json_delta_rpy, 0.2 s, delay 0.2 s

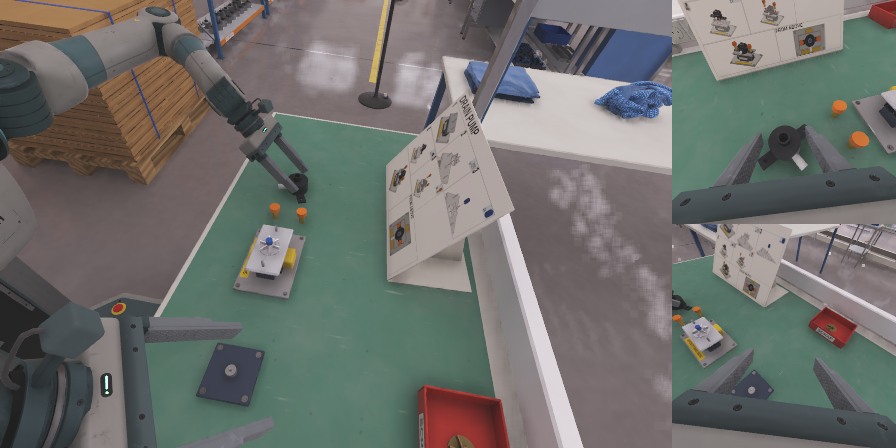R 619 -99 187, 57 42 -71, 59 -81 0, 110. L 555 438 40, 67 -7 -74, -10 -100 0, 78. Base. Camera 714 -188 590, -4 66 -75, 98 16 8

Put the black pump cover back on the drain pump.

{"left": {"position": {"x": 0.3, "y": 0.2, "z": 0.4}, "grip": 0.40}}
